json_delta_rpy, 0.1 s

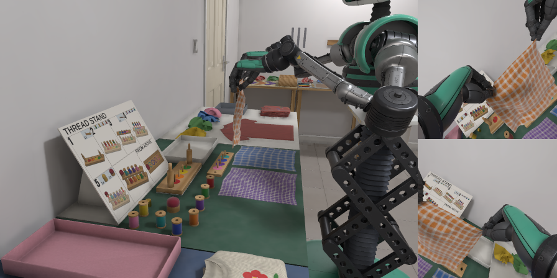R 495 -9 345, 41 27 -87, 88 11 45, 0, tips 13 42 125, 21 49 125, 4 47 126, -13 47 122, -28 49 109. L 484 199 328, 44 -16 -88, -83 30 -47, 0, tips 16 -43 125, 21 -54 126, 3 -47 126, -13 -47 122, -27 -49 109. Base. Camera 331 1307 496, 21 -93 -30, -97 -22 1

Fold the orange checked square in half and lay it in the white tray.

{"right": {"position": {"x": 2.6, "y": -8.9, "z": 2.0}, "rotation": {"roll": -0.2, "pitch": -0.2, "yaw": -0.2}}, "left": {"position": {"x": 2.7, "y": -8.9, "z": -2.6}, "rotation": {"roll": 0.0, "pitch": 0.0, "yaw": 0.2}}}
